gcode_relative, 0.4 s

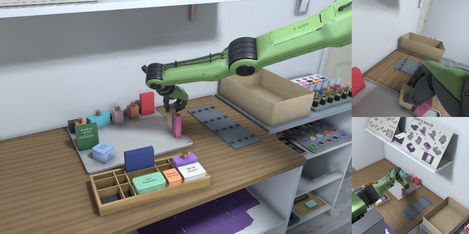R 303 -703 105, 0 -35 -94, -100 0 0, 16, tips 16 31 126, 21 62 126, 4 62 125, -10 40 66. Base. Camera 842 240 662, -45 -75 -48, -87 50 2

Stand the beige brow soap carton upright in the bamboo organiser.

G91 G1 X0.2 Y0.4 Z44.1 A0.0 B0.0 C0.0 S0.6
